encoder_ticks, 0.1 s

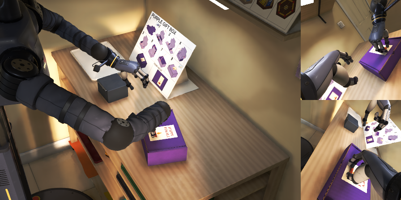R joints 66 33 -97 82 103 -41 -55, 501 -62 89, 1 -1 -100, 0 100 -1, 20, tips 12 29 123, 23 64 125, 6 64 124, -9 41 65, -22 39 59. L joints 21 55 -54 123 3 -37 53, 484 141 182, 37 -20 -91, -80 42 -42, 52, tips 15 -13 124, 23 -80 125, 7 -80 125, -10 -40 66, -22 -39 60. Torso joints 825. Base. Camera 264 -1206 1178, 16 77 -62, 98 -20 0
2801,2418,941,2980,3223,1582,1420,20,12,29,123,23,64,125,6,64,124,-9,41,65,-22,39,59,2289,2678,1434,3452,2084,1623,2652,52,15,-13,124,23,-80,125,7,-80,125,-10,-40,66,-22,-39,60,825,0,0,2048

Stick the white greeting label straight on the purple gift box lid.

2793,2416,939,2973,3226,1581,1413,22,15,28,124,24,65,125,6,66,125,-9,41,64,-22,39,59,2290,2677,1433,3451,2085,1623,2651,52,15,-13,124,23,-80,125,7,-79,125,-10,-40,65,-21,-39,60,825,0,0,2048
